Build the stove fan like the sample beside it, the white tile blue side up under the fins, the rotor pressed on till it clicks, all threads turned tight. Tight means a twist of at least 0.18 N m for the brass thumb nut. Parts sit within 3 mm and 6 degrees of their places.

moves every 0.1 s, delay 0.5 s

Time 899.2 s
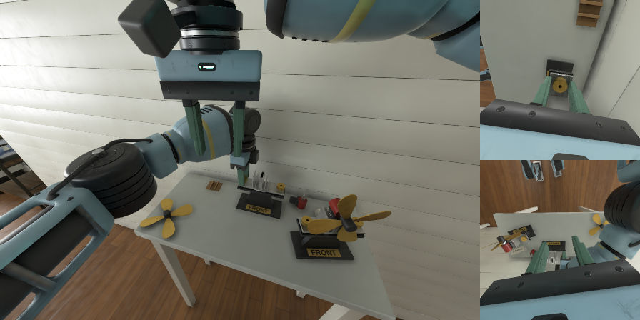C534 R491534304500600500400500509046e560499277 L503594357500600500536500593034e448544302 E504534

R504506504500503501500 L500500500500440500500
R512513510501508503500 L500501500499439500500e501499499
R521522518502515505500 L500500500499439500500
R527529523503521508500 L500499501500440500500
R530534526502525510500 L501500500500441500500
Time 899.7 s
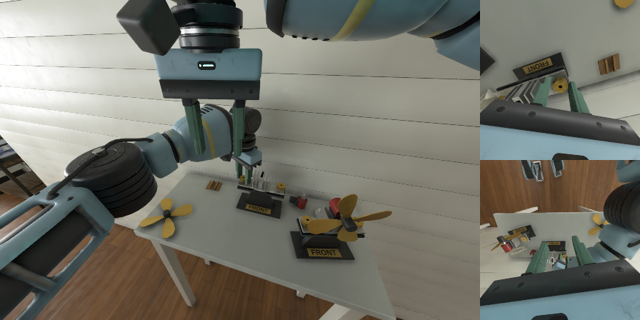C534 R491534304500600500400500509046e560499277 L503594357500600500428499570034e449544302 E504534

R530533527501526510500 L500501500500441500500e499499500
R530533526500525510500 L500500500499442499500
R530533525500525511500 L499499500500443499500
R530533526499525512500e537521495 L500500500500443500500
R530533526498524512500 L500501500499442500500
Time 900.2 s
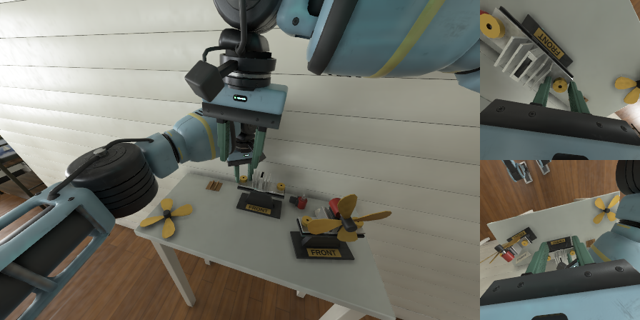C534 R500545312491599504406490533046e572504279 L503594357499600500406500466034e449544302 E504534

R530533526498524512500 L501500500499451500500
R531534525497525512500 L500500500500473500500e501497501
R533533523495525513500
R535533521494524514500 L499500500500499500500
R537533519494524514500 L500500500
